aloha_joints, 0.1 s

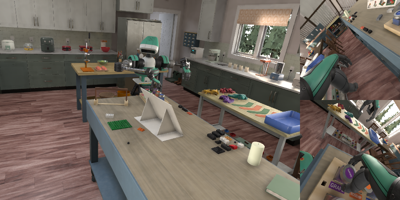R joints 93 54 -90 106 108 -58 -32, 449 -94 96, 0 -1 -100, 18 98 -1, 68, tips 16 5 125, 24 88 126, 6 89 126, -10 40 66, -22 39 59. L joints 71 78 -48 126 72 -83 45, 439 276 193, -1 0 -100, -100 0 1, 61, tips 15 -9 124, 24 -84 125, 6 -85 125, -10 -40 66, -22 -39 59. Torso joints 328. Base. Camera 2387 -1125 770, -84 42 -34, 42 90 8
[1.237, 1.356, -0.844, 2.203, 1.254, -1.457, 0.789, 0.63, 0.015, -0.009, 0.124, 0.024, -0.084, 0.125, 0.006, -0.085, 0.125, -0.010, -0.040, 0.066, -0.022, -0.039, 0.059, 1.626, 0.936, -1.575, 1.851, 1.893, -1.015, -0.563, 0.71, 0.016, 0.005, 0.125, 0.024, 0.088, 0.126, 0.006, 0.089, 0.126, -0.010, 0.040, 0.066, -0.022, 0.039, 0.059, 0.328, 0.000, 0.000, 0.000]

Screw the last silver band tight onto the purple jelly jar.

[1.237, 1.358, -0.843, 2.204, 1.256, -1.456, 0.789, 0.63, 0.015, -0.008, 0.124, 0.024, -0.084, 0.125, 0.006, -0.085, 0.125, -0.010, -0.040, 0.065, -0.022, -0.040, 0.059, 1.562, 0.814, -1.493, 1.648, 2.085, -1.261, -1.060, 0.67, 0.014, 0.008, 0.125, 0.024, 0.085, 0.126, 0.006, 0.086, 0.126, -0.010, 0.040, 0.066, -0.022, 0.039, 0.059, 0.328, 0.000, 0.000, 0.000]
